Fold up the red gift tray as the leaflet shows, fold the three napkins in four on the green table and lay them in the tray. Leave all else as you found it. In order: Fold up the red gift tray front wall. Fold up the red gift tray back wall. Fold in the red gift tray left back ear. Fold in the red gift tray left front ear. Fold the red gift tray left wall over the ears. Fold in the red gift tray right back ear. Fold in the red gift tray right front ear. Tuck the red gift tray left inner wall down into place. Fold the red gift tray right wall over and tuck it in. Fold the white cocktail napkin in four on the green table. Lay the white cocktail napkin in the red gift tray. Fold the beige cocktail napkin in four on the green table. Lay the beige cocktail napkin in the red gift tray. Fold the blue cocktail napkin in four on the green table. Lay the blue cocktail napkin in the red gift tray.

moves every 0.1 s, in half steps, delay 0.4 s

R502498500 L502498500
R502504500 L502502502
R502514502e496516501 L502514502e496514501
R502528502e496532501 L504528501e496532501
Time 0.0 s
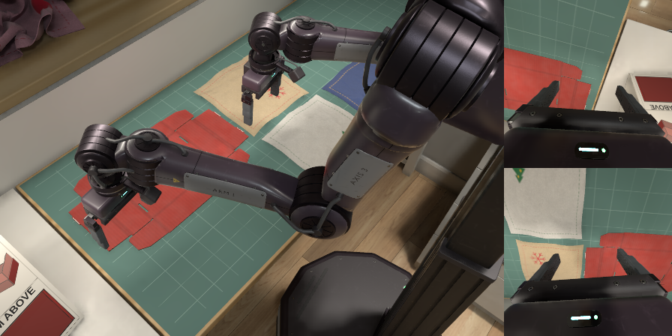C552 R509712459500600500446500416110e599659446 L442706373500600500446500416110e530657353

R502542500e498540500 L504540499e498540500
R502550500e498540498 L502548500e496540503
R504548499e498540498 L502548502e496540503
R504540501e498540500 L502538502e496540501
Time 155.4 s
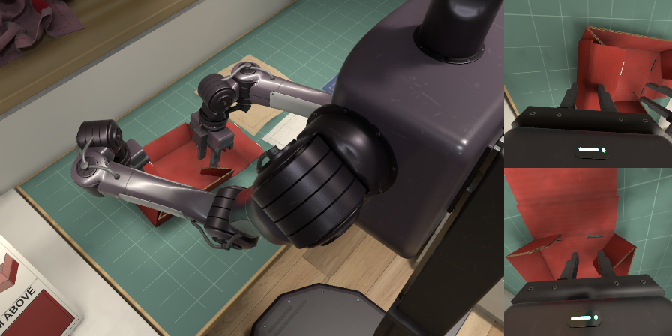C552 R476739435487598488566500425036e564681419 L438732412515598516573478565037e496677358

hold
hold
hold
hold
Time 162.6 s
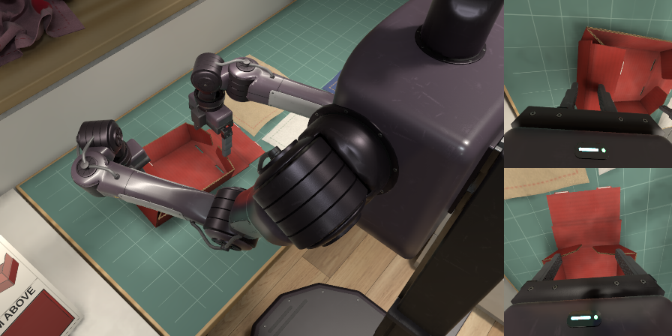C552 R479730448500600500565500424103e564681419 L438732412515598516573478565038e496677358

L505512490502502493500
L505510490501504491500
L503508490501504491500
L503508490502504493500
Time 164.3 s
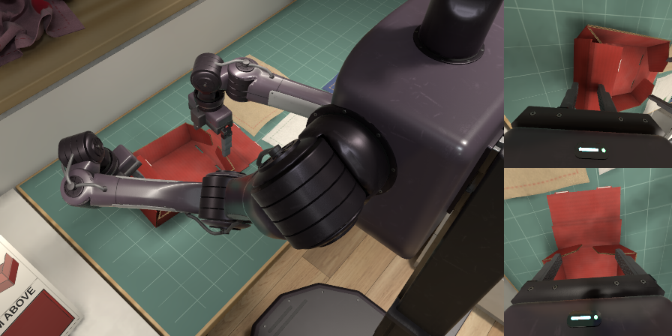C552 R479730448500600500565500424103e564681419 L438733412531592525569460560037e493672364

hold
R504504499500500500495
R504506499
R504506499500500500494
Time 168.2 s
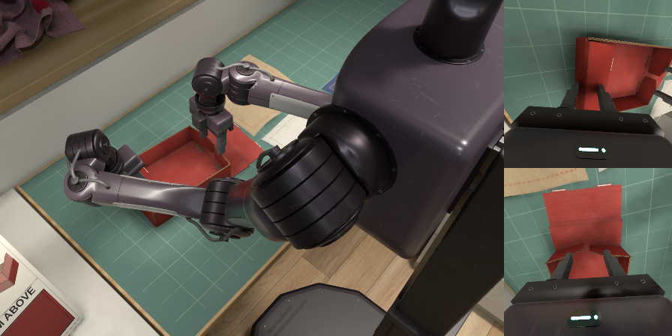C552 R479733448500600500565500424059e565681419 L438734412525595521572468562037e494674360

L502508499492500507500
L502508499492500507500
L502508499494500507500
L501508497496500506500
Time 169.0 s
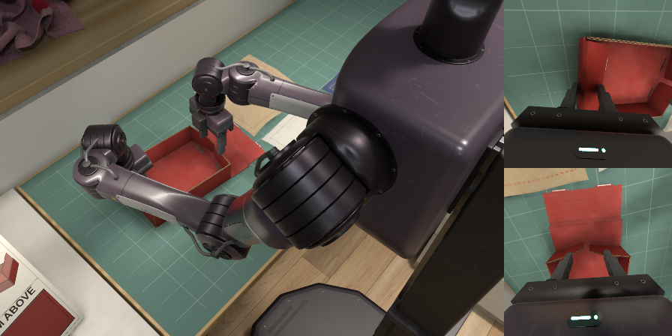C552 R479733448500600500565500424059e565681419 L438737412514598512575481564037e493677354

hold
L501500497498500501492
L499502498497498503500
L499504496496498506487
L499504496494500507500
L499504496494500507483
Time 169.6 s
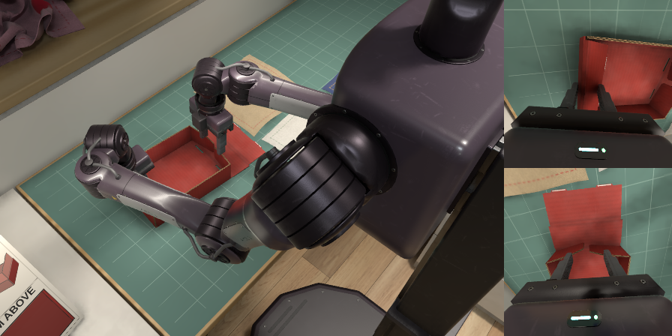C552 R479733448500600500565500424059e565681419 L438738412513598511575483564037e493678353

L499506496493500509500
L499506498493500509490
L499506498494500507500
L502506499495500504493
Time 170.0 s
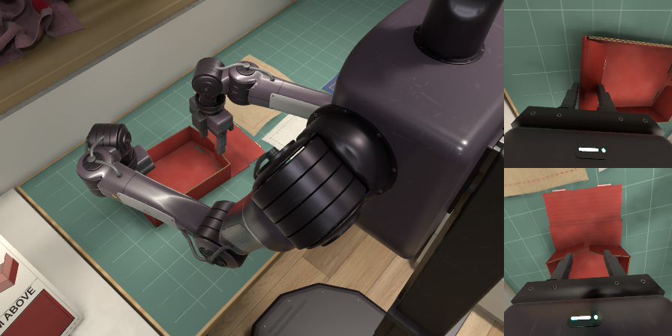C552 R479733448500600500565500424059e565681419 L437739411509599507575488565024e492678350

L501508497495500504493
L501508497497500503500
hold
hold
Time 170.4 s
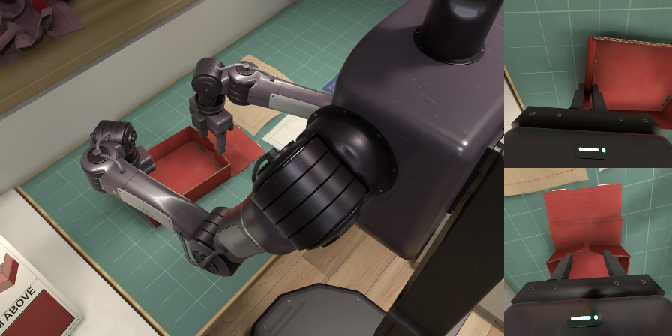C552 R479733447500600500565500424059e565681419 L437739410503600503575496566014e491679348

R500500500500500500500 L500500500
hold
L500498500500500500510
L502498499500500500503
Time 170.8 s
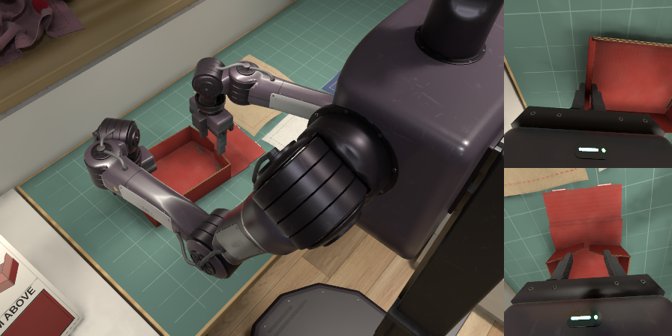C552 R479733448499600500565500424059e564681419 L436739410501600500575499566011e490679347

hold
hold
hold
hold
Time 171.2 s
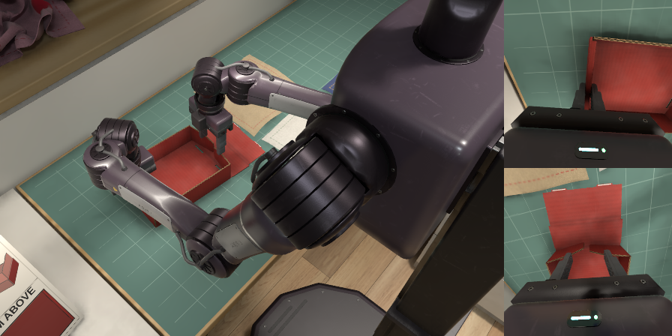C552 R479733448500600500565500424061e564681419 L436739410501600500575499566010e490679347

L502498499501500502493
L502498499501500502493
L503498501500500500494
L503498501500500500495
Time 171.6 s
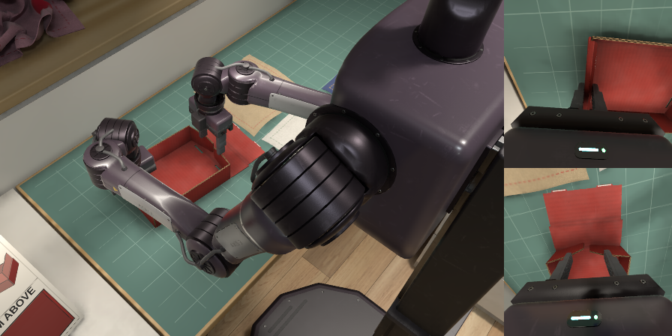C552 R479733448499600500565500424060e565681419 L436739410501600500575499566014e490679347

L503498501500500500495
hold
hold
hold
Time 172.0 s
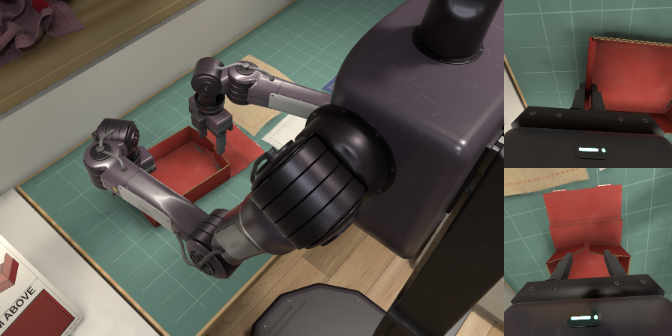C552 R479733448499600500565500424060e565681419 L436739410501600500575499566010e490679347

L504500501
hold
hold
L504502501
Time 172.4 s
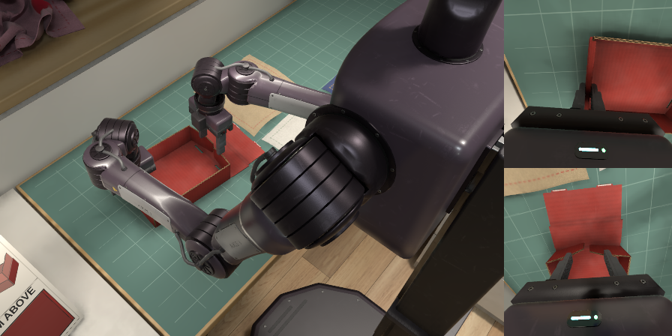C552 R479733448499600500565500424060e565681419 L436739410501600500575499566010e490679347

hold
L504504501
hold
L504506501
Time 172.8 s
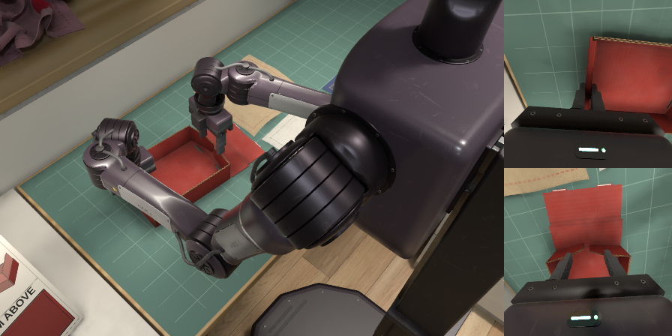C552 R479733448499600500565500424060e565681419 L436739410501600500576499566009e490679347

hold
L504508501
hold
hold
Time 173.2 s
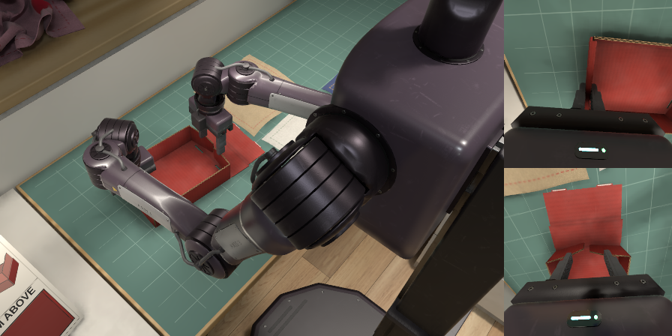C552 R479733448499600500565500424060e564681419 L436739410501600500576500566009e490679347

hold
hold
hold
L504514501
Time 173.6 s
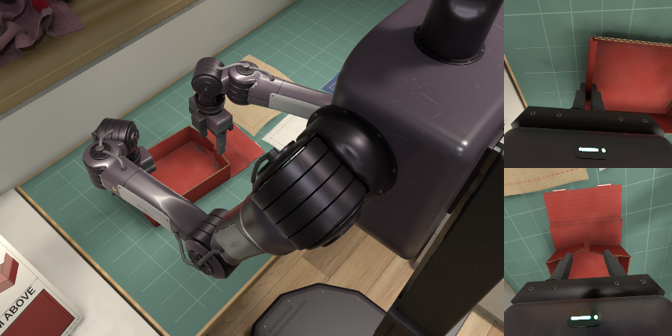C552 R479733448499600500565500424060e564681419 L436739410501600500576500566009e489678347

L504520501
L504524501
L504526501
L504528501
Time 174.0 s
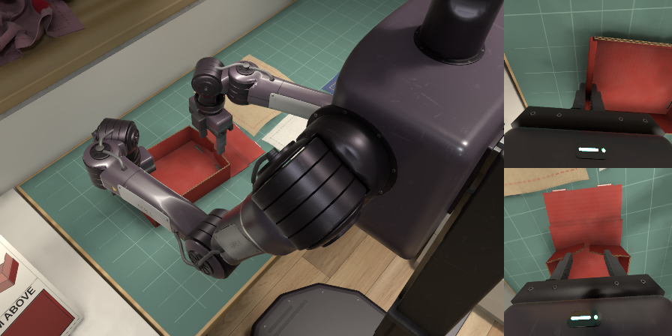C552 R479733448499600500565500424060e564681419 L436739410500600500576500566009e489678347

hold
L506526500
L506526500
hold
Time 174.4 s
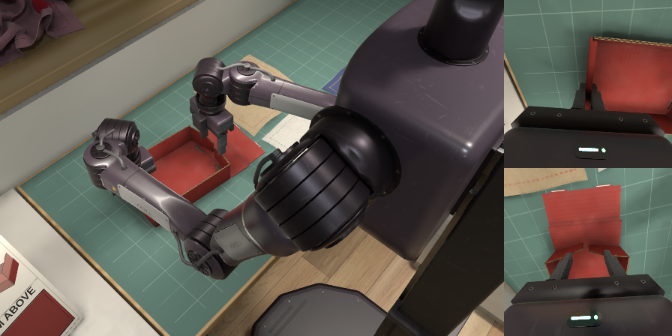C552 R479733447499600500565500424060e564681419 L436740410500600500576500565009e488678347

L506526500
L506528500
hold
hold
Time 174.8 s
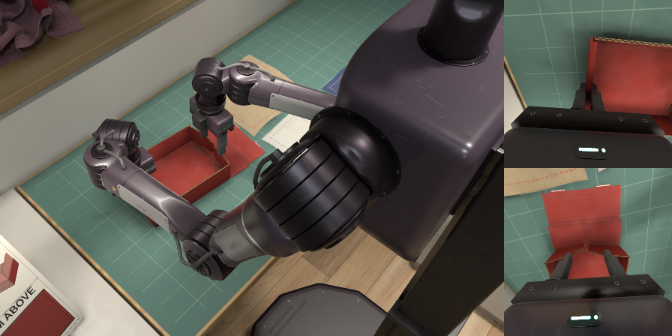C552 R479733447500600500565500424060e564681419 L436740410500600500576500566009e488678346

L508526499
hold
hold
L500500500500500500500
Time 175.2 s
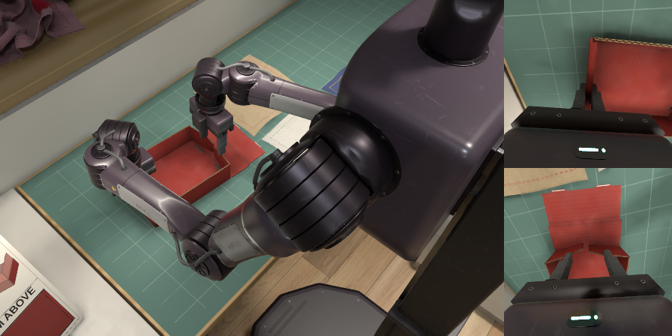C552 R479733447500600500565500424061e564681419 L435741410500600500576500566009e488678346

hold
hold
hold
hold
L504496499
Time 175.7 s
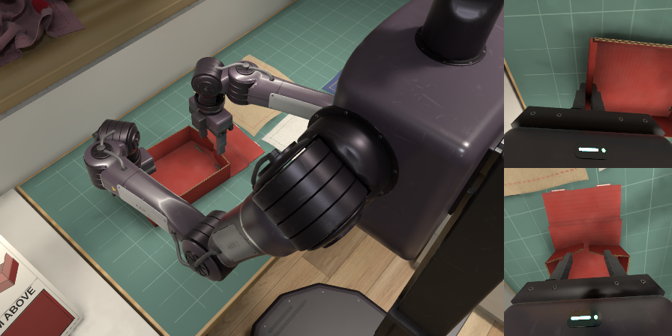C552 R478733448500600499565500424061e564681419 L435741411500600500576500565009e488678346

hold
hold
hold
L502500499500500500510
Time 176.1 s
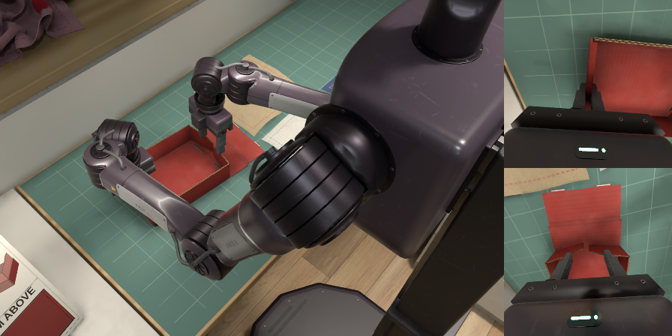C552 R479733448499600500565500424060e564681419 L435741411499600500576500566009e488678346

L505510496498500501504
L509522495496500501500
L508524493494500502500
L504518494495500504500
L504506499497500503497
L504504499
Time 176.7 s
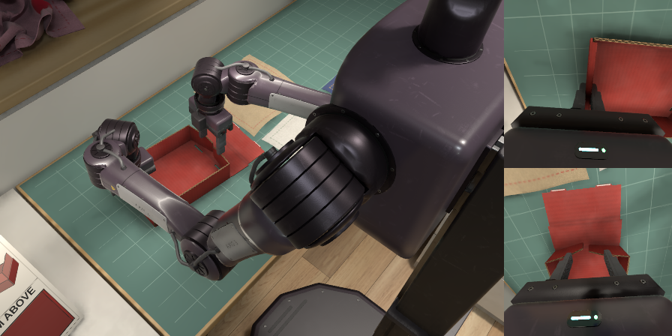C552 R479733448499600500565500424060e565681419 L435741411499600500576501565009e488678346

L504506501500500500494
hold
L504508501
L504510501497500503503
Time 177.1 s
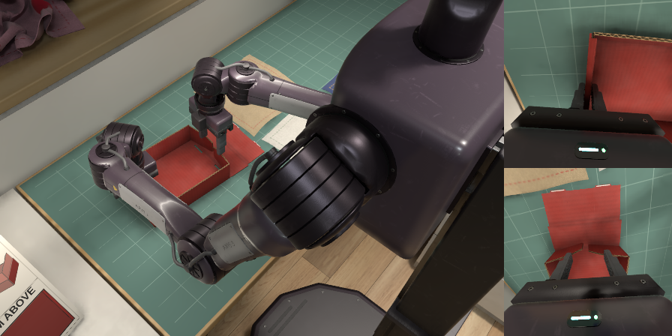C552 R479733447499600500565500424060e565681418 L436744410497600497576504565012e487678344

L504512501
L504514501
hold
L502506499499500503497
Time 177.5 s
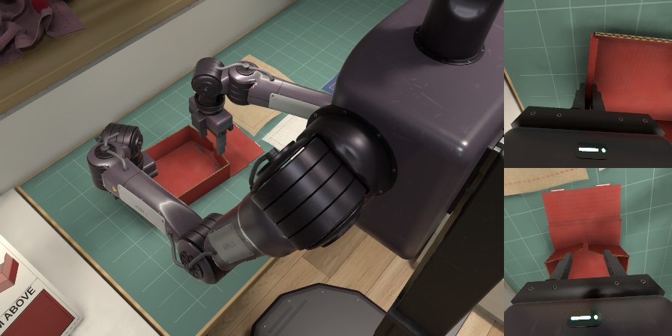C552 R479733447499600500565500424060e564681419 L436744410498600498575503566009e486678345

hold
hold
L504500499498500501496
L504500499498500501508
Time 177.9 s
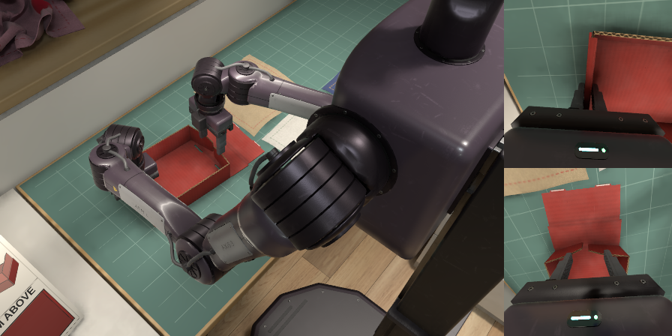C552 R479733447499600500565500424060e564681419 L436746410498600497575504566014e486678344

hold
hold
L504498500501502502515
hold
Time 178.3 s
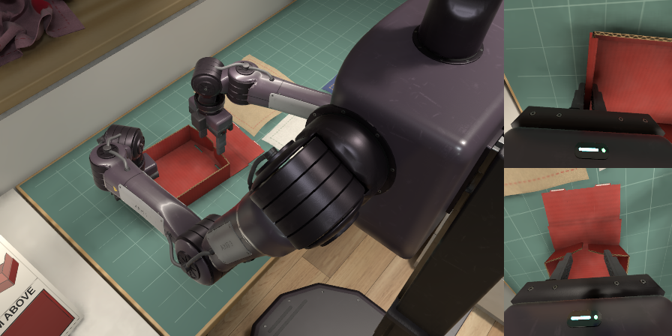C552 R479733448499600500565500424061e565681419 L436746410498600497575504566012e486678344

L502498499500500500500
L500498500502500499500
L500496500504500499500
L499492498503500497500
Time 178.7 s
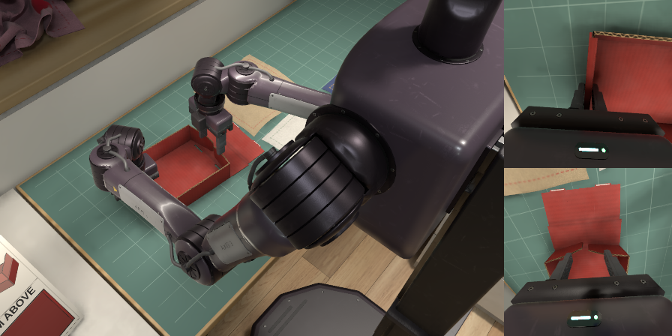C552 R479733448500600500565500424060e565681419 L436746410498600497576503565021e486678344

L502486499
L502480499
L501474497
L502472499
